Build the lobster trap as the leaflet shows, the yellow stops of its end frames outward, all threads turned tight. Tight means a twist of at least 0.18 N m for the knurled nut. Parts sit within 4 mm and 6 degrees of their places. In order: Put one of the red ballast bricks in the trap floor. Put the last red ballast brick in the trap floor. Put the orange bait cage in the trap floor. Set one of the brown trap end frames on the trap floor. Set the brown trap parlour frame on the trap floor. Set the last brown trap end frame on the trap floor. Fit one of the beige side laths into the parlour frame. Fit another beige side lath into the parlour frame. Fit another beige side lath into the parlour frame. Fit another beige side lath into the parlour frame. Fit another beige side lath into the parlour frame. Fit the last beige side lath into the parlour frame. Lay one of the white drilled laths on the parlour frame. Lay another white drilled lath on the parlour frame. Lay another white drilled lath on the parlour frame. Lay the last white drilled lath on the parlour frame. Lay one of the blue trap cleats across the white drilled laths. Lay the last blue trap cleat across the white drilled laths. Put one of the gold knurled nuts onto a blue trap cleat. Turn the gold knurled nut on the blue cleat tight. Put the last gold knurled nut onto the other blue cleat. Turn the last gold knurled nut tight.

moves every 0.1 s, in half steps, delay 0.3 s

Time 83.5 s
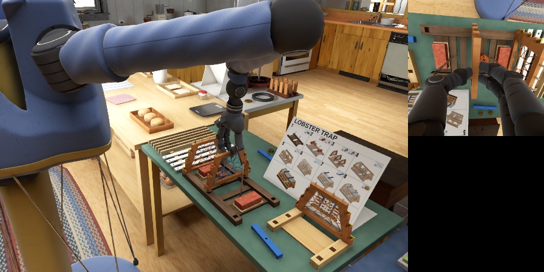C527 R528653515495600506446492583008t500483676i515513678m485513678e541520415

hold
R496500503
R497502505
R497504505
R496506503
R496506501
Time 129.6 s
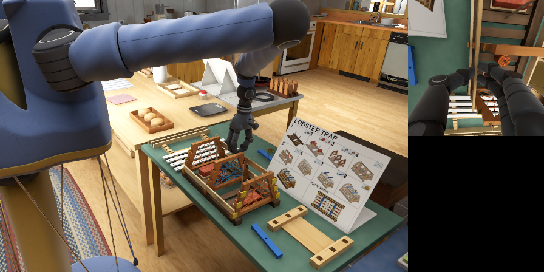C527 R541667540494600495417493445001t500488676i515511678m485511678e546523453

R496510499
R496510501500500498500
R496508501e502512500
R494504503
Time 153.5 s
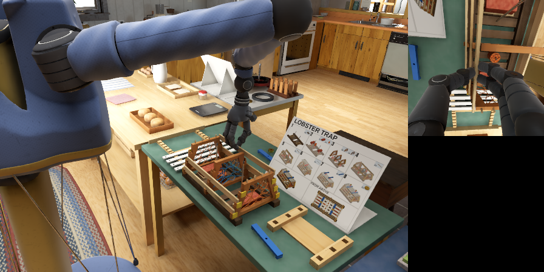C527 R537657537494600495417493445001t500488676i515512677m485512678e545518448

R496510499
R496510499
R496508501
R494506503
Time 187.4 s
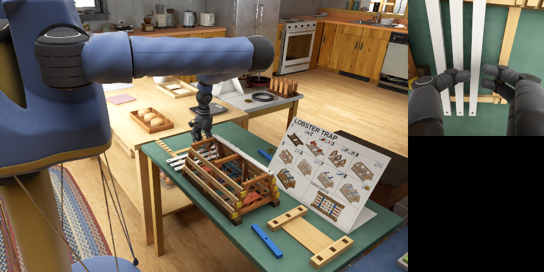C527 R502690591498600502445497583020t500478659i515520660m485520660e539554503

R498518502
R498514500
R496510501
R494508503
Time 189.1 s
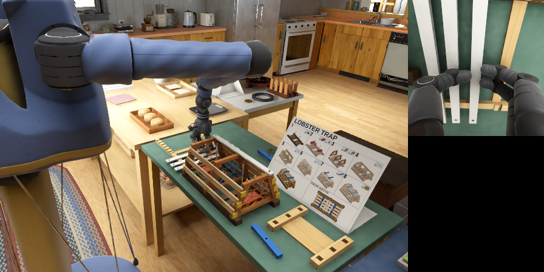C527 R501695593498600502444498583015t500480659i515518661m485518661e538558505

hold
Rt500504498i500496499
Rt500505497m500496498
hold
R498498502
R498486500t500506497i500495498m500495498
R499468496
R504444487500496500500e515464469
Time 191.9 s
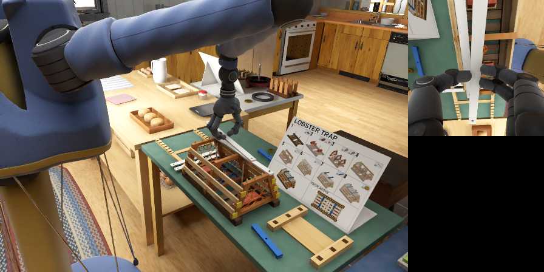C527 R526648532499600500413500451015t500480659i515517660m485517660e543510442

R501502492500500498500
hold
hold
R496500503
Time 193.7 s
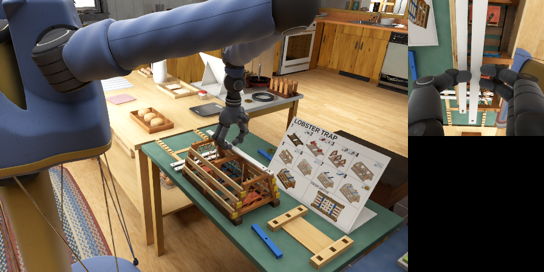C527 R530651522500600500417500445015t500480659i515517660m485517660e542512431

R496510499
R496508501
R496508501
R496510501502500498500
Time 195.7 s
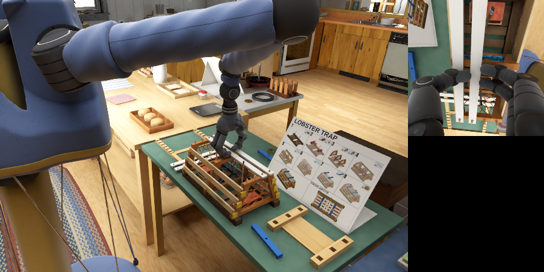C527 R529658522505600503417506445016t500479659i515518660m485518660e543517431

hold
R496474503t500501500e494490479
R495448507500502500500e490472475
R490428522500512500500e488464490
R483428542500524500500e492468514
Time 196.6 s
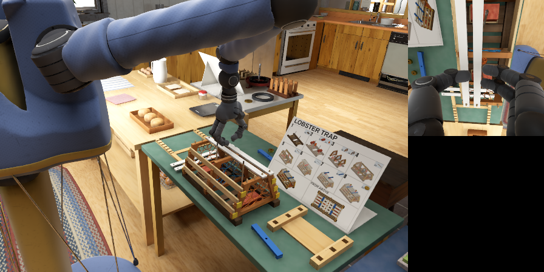C527 R527645526505600503412506452020t500478659i515521660m485520660e541507433

R470506581499568504500
R470508581501570504500e509536561
R470510581502570502500e507536560
R468512581502568502500e507540554
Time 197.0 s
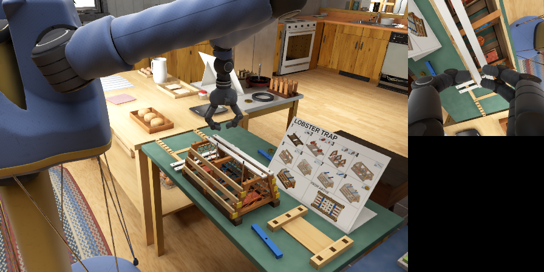C527 R522640542503600500400503497020t500478659i515521660m485520660e542506450

R468516581503568504500e507548552
R470522581503568504500e507554550
R470534583504562501500e505560552
R468550581504552501500e504568554
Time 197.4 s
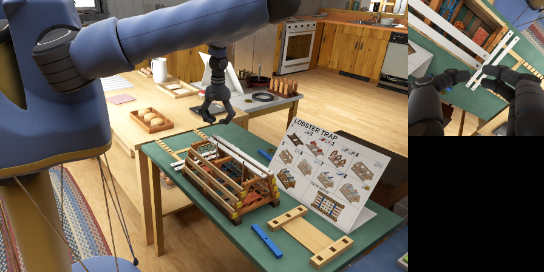C527 R516642559500600499411501546020t500478659i515521660m485520660e542511467

R471568568502530502500e503572550
R479582551502510500500e503574540
R488584526e505568519
R495578507
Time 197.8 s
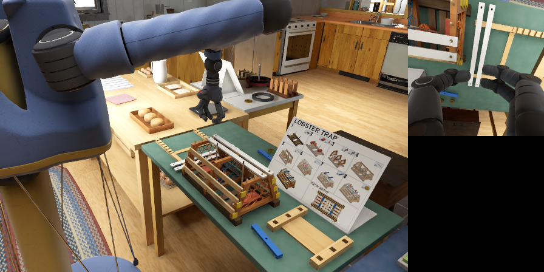C527 R511648574498600501437498578020t500478659i515521660m485520660e542522483

R498572498
R496572499
R498574498
R498572500e508554497
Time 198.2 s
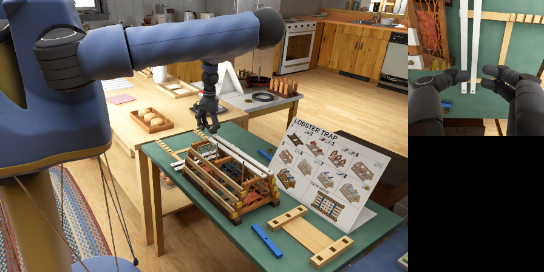C527 R508666583498600501444498583020t500478659i515521660m485520660e542534492

R496566501e503548495
R496556501e503544495
R498532500
R498510500
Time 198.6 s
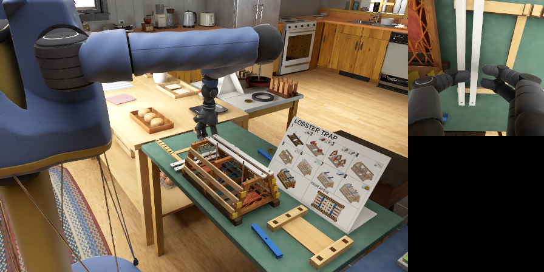C527 R508682583498600501444498583020t500478659i515521660m485520660e542545494

hold
hold
hold
hold
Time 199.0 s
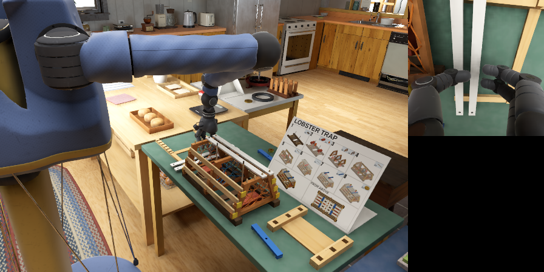C527 R508689583498600502444497583020t500478659i515521660m485520660e542550495

hold
R498500500
hold
R498500500
R498500500
hold
R498500500
R498502500
R496510501
R494518501
R496520501
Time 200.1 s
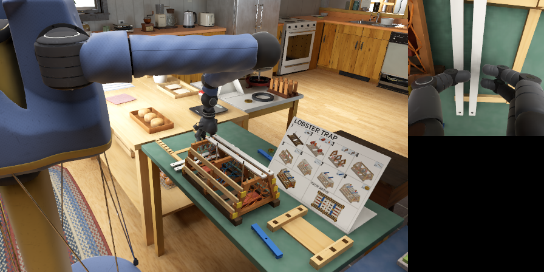C527 R508689583498600502444497583020t500478659i515521660m485520660e542550495

R498518500
R496514501
R494512501
R495506505
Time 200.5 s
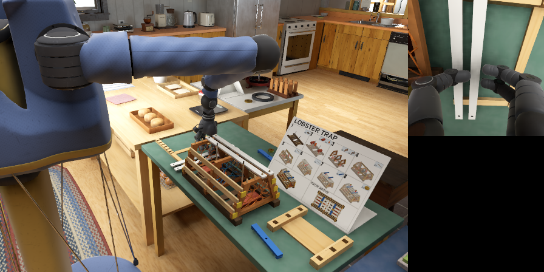C527 R507693583498600502444497583020t500478659i515521660m485520660e542553495

R493504507
R493504507
R493502505t500499501
hold
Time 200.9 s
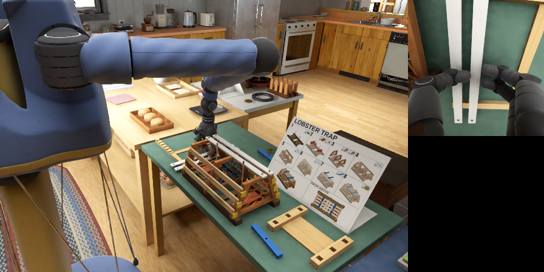C527 R507695583498600502444498583020t500479658i515521660m485520660e541555496

R496502503
Rt500504501i500495500m500496500
Rt500505500m500495500
Rt500501500i500494500m500495500
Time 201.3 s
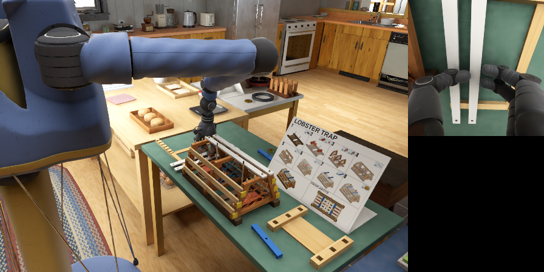C527 R507695584498600502444498583020t500478658i515521660m485520660e541555497

Ri500499499m500499499
Rt500502498i500498498m500498498
Rt500504498
hold
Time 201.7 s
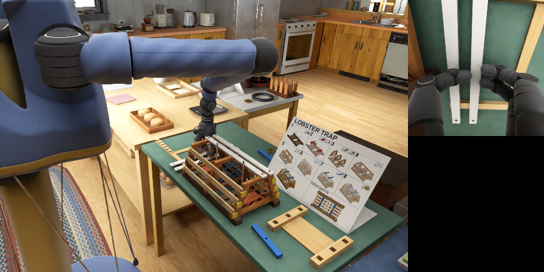C527 R507695584498600502444498583015t500480659i515518661m485518661e541555497

hold
R498486500
R498468500
R498448502e507466482
R496436501t500504498i500497499m500497499
R498430502
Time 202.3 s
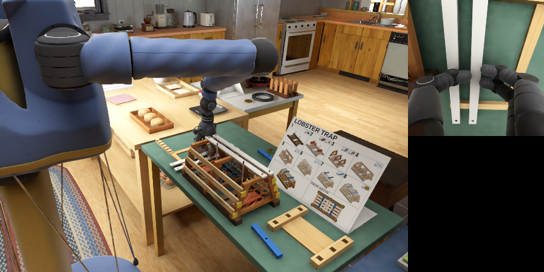C527 R507694584498600502444497583015t500480659i515518660m485518660e541555497

R496432501t500505498i500496499m500496499
R498430502
R498428498t500506497i500495498m500495498e505456473
R500420488498496500500e504444467
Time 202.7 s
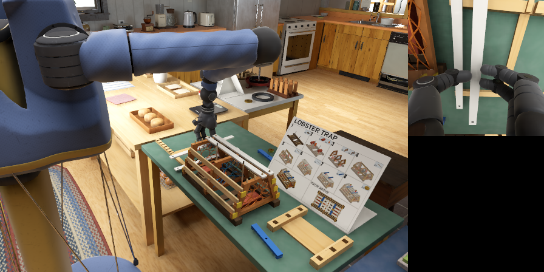C527 R507682584498600502444497583015t500481659i515518660m485518660e542546495

R503412471498488500500e509440446
R507402458500474500500e508430432
R509400448498462500500
R513422435498448500500
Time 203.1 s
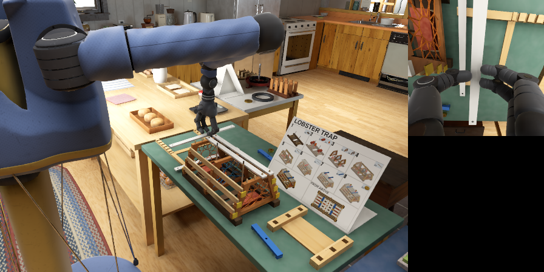C527 R507666583498600502443497582014t500481659i515518661m485518660e542534492

R515452424498438500500
R516476418498434500500e507468405
R516486418498434498500
R516490418498434498500
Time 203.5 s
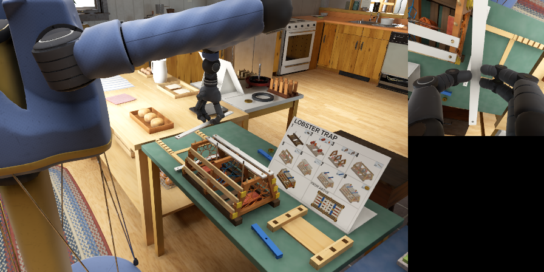C527 R509648574499600502427498569014t500481659i515518661m485518660e542518478

R516492416498434498500
R516496416498434498500e501488404
R516500416498434498500e498490407
R514502418498434500500e497498405
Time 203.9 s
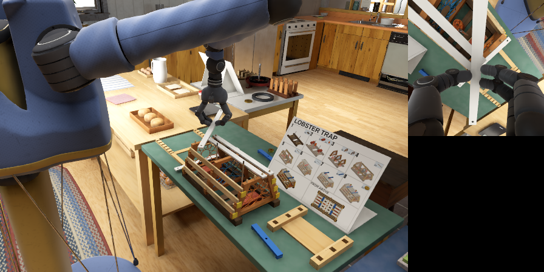C527 R513643554499600501402499521014t500481659i515518661m485518660e543510462

R516508418498436500500e497506403
R517518414500448500500e496516395
R515526414500464498500
R511534437498480498500
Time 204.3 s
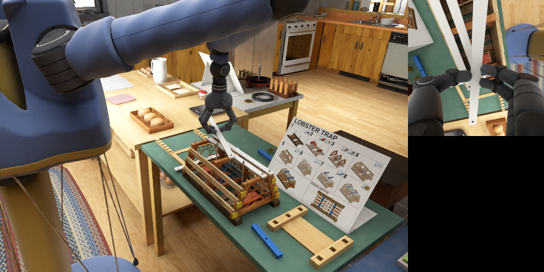C527 R517643535499600500404499472014t500481659i515518661m485518660e542506445

R504538465
R500526490
hold
hold
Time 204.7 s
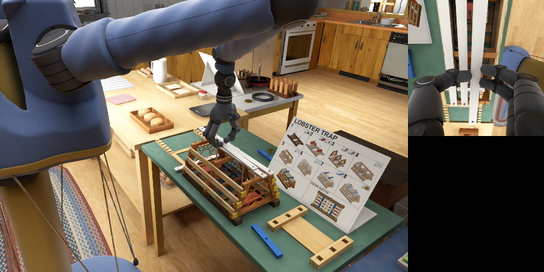C527 R521648518500600500416500446014t500481659i515518661m485518660e541509428

hold
hold
hold
hold
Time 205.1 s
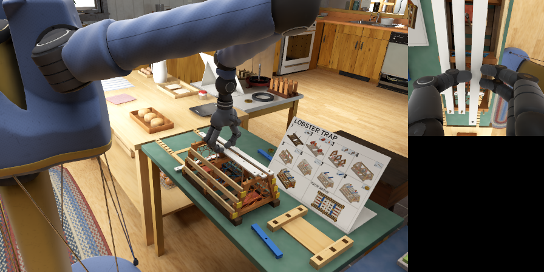C527 R521652517500600499416499446014t500481659i515518661m485518660e541511428

R496500503
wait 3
R494498503
hold
hold
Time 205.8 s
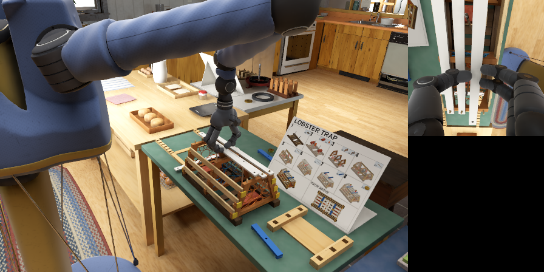C527 R521652516500600499416499446014t500481659i515518661m485518660e541511428

hold
R499508504
R501516504498498498500
R501516504
R499510504
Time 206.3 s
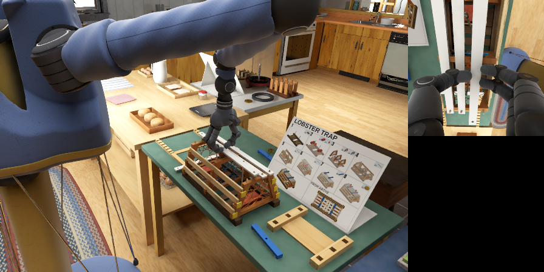C527 R521652517500600499416499446014t500481659i515518661m485518660e542511428

R496506501
R496506501i500494497m500494497
R496508501502500498500
R496510503503500495500
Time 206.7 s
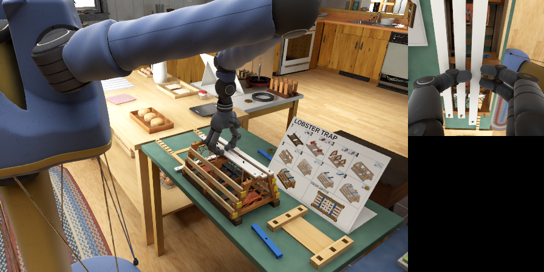C527 R522655517500600498417499445014t500481659i515518661m485518660e542513430

R496512501505500491500e500516480
R496514501505500491500e501516482
R494508501503500493500
hold
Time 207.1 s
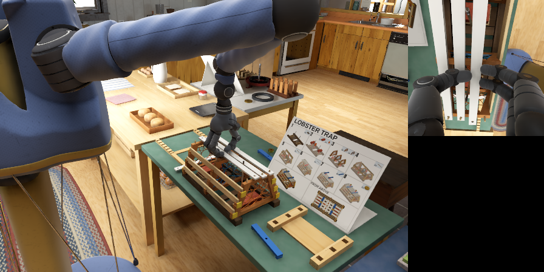C527 R522656517502600499417501445014t500481659i515517660m485517660e543515430

hold
hold
hold
Rt500504498i500497499m500497499
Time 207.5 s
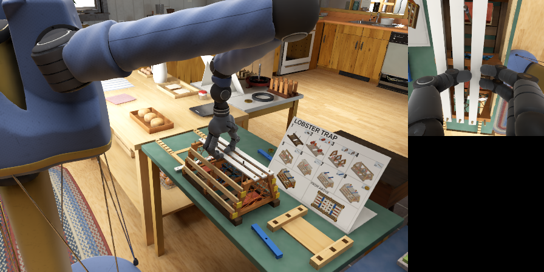C527 R521658517506600502417506445014t500480659i515517660m485517660e543515430

Rt500499500i500499500m500499500
Rt500498500i500502500m500502500
Rt500497500i500503500m500503500
Ri500504500
Ri500502500
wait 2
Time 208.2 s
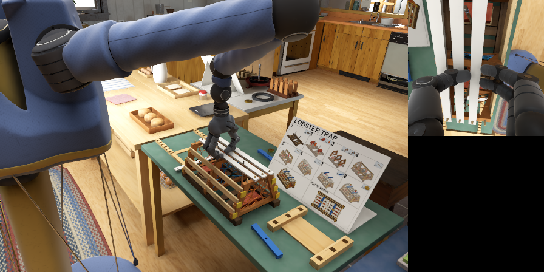C527 R522658517506600502417506445017t500479659i515518660m485518660e543515430

R497478509
R499456516500504500500
R499450543500524502500
R500458567500546502500e501486540
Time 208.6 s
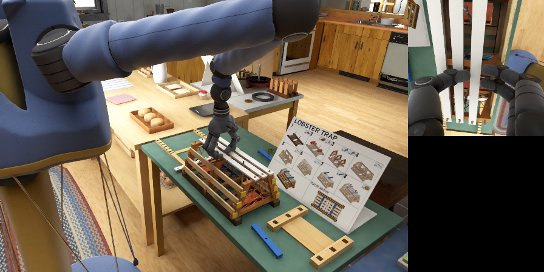C527 R521658517506600502417506445020t500477659i515520660m485520660e543515430

R501468585498560502500t500501500
R502478589499564504500
R501494587501566504500
R503504583501568504500e510530555
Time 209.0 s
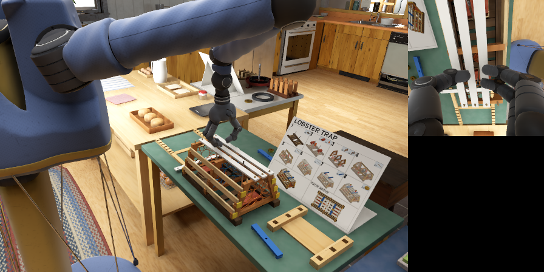C527 R522648527506600501406506465020t500477659i515520660m485520660e542510436

R503510583503568504500e509536551
R501510587502568502500e509540551
R501512587502568502500e509546549
R501520585502568502500e508552547
